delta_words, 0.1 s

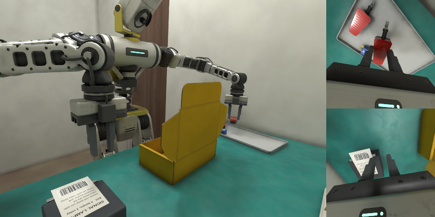R -139 184 372, 0 100 1, 72 -1 69, 30. L 396 234 893, 0 100 0, 90 0 -43, 36. Base. Camera 1129, 1 22 98, 100 -3 0

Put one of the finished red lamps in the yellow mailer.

R right 0 L left 37 up 31 near 31 ccw 13 close 14 B500500500
